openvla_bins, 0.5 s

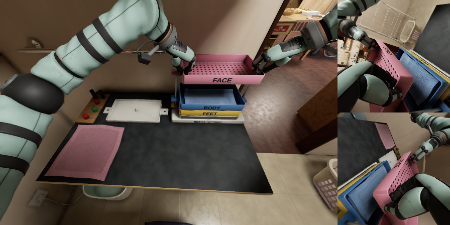R 300 -132 407, 3 36 93, -100 -2 4, 0, tips 12 35 104, 17 44 105, 2 44 105. L 45 -136 416, 2 35 94, -100 -2 3, 0, tips 13 -37 103, 18 -46 105, 2 -46 105. Base. Head 3 32. Camera 470, -2 -66 -75

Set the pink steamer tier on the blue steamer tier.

128 135 136 128 128 128 0 128 128 128 128 128 128 128 128 128 128 135 136 128 128 128 0 127 129 128 128 128 127 128 128 128 128 128 128 128 128
